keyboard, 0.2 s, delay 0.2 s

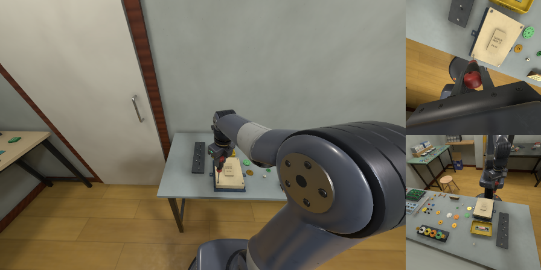R 78 480 386, 1 100 1, 80 -1 60, 31. Base. Camera 1505, 0 64 77, 100 0 0

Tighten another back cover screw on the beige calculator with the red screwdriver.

> d1 w1 e25 x10
